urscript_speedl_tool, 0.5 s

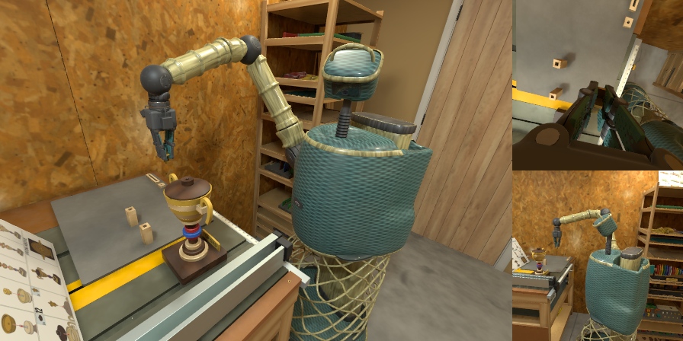R -298 282 738, -1 100 1, 72 0 70, 11. Base. Camera 1401, 2 41 91, 100 -4 0

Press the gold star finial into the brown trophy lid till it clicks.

speedl(in_tool([-0.219, -0.052, -0.082, 0.00, -0.01, 0.02]), a=5)
rq_move(254)
set_base([0.000, 0.000, 0.000])
